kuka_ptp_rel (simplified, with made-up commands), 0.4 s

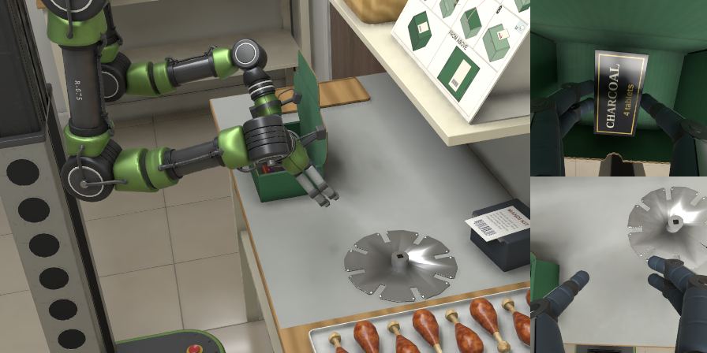R joints 18 -14 121 53 -92 67, 471 -220 141, 55 9 -83, 5 -100 -7, 70, tips 0 -44 145, 12 42 147, -12 43 146. L joints -14 -9 111 36 -81 101, 442 72 69, 22 0 -98, 0 -100 0, 49, tips 0 32 145, 12 -34 147, -12 -34 146. Torso joints 747. Base. Camera 183 -1478 996, 11 84 -54, 98 -18 -7

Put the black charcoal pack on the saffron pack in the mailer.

R: GRIP(70.3)
L: PTP_REL {A1 0.19, A2 0.15, A3 -1.37, A4 0.50, A5 0.65, A6 -0.59}
L: GRIP(34.9)
